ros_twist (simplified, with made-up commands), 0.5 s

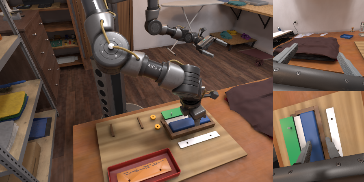R 556 -207 844, 21 27 -94, 77 -64 -1, 39. L 529 295 968, 93 -36 -7, -36 -86 -37, 110. Base. Camera 580 -706 1364, -42 65 -64, 84 54 0

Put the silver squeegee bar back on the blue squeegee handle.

right_twist: {linear: {x: 0.072, y: -0.069, z: -0.063}, angular: {x: 0.03, y: -0.03, z: 0.00}}
right_gripper: {position: 0.039}
left_twist: {linear: {x: 0.000, y: 0.000, z: 0.000}, angular: {x: 0.00, y: 0.00, z: 0.00}}
left_gripper: {position: 0.110}
cmd_vel: {linear: {x: 0.000, y: 0.000}, angular: {z: 0.000}}
